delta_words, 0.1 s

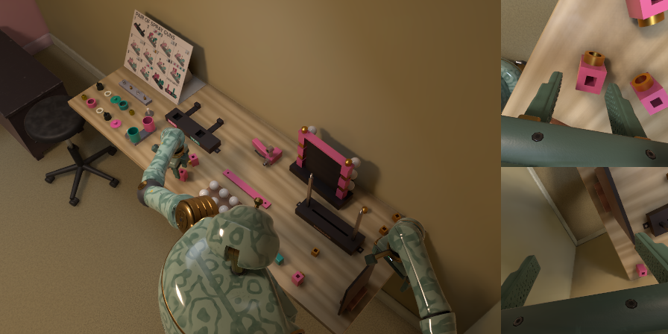R 350 1261 545, 0 100 0, -53 0 85, 110. L -344 1574 1135, 0 100 -1, 38 1 92, 50. Base. Camera 1641, -3 81 59, 100 3 0

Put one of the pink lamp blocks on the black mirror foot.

R right 0 L down 13 away 5 tipaway 0
